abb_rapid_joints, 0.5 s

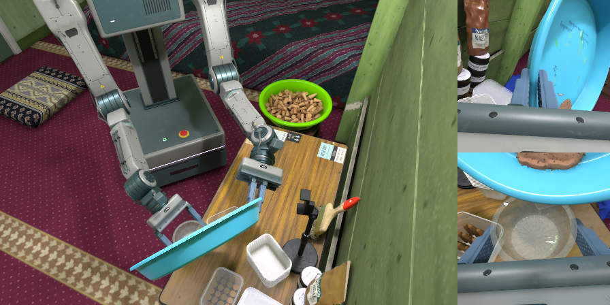R joints 23 -8 67 26 -42 137, 755 -71 111, 72 41 -56, 50 -87 0, 97. L joints 30 -3 68 -114 35 -48, 825 97 278, 83 -54 -10, -49 -81 33, 10. Torso joints 419. Camera 1168 -71 927, -62 20 -76, 36 93 -5
T_ROB_R: MoveAbsJ [22.5,-8.3,66.9,26.4,-41.7,137.4], vmax, fine, tool0;
T_ROB_R: g_MoveTo 97.2;
T_ROB_L: MoveAbsJ [29.7,-3.0,68.1,-114.4,34.7,-48.2], vmax, fine, tool0;
T_ROB_L: g_MoveTo 10.3;
Set_torso [419.2];

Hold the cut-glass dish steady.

T_ROB_R: MoveAbsJ [22.5,-8.4,67.0,26.3,-41.7,137.4], vmax, fine, tool0;
T_ROB_R: g_MoveTo 92.1;
T_ROB_L: MoveAbsJ [29.5,-3.0,68.6,-114.2,34.7,-48.0], vmax, fine, tool0;
T_ROB_L: g_MoveTo 0.0;
